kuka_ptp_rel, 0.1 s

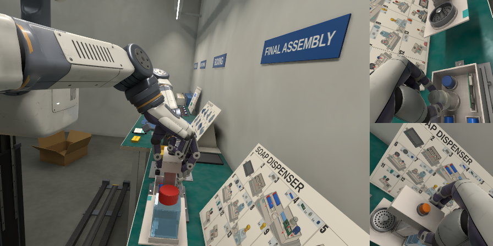R joints 103 68 -97 135 -117 76 -110, 463 -231 248, 0 0 -100, 100 1 0, 36, tips 15 21 124, 22 72 125, 6 72 125, -10 43 56, -22 42 51. L joints 89 28 -111 105 68 -35 24, 493 -22 88, 0 1 -100, -44 90 0, 10, tips 16 -29 124, 16 -62 125, 7 -45 62, -10 -43 56, -22 -42 51. Torso joints 689. Base. Camera 441 -680 447, 9 97 -22, 99 -6 12

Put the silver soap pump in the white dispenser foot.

R: PTP_REL {A1 0.01, A2 0.03, A3 0.00, A4 0.06, A5 -0.01, A6 0.02, A7 0.03}
R: GRIP(21.1)
L: PTP_REL {A1 -0.27, A2 -0.06, A3 -0.04, A4 -0.15, A5 -0.32, A6 0.10, A7 0.09}
L: GRIP(0.0)
